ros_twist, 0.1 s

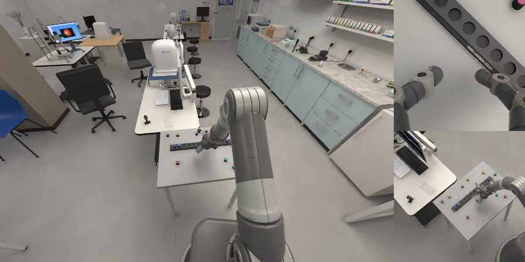R 655 177 85, 31 34 -89, 80 -60 4, 44, tips 0 -35 176, 30 118 163, 0 32 178, -30 118 163. Camera 20 163 898, 70 5 -72, 8 -100 0

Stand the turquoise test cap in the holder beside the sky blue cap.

twist: {linear: {x: -0.065, y: -0.228, z: -0.009}, angular: {x: -0.02, y: 0.01, z: -0.51}}
gripper: {position: 0.044}
thumb: {thumb_x: 0.000, thumb_y: 0.000, thumb_z: 0.000}
index: {index_x: 0.000, index_y: 0.000, index_z: 0.000}
middle: {middle_x: 0.000, middle_y: 0.000, middle_z: 0.000}
ring: {ring_x: 0.000, ring_y: 0.000, ring_z: 0.000}
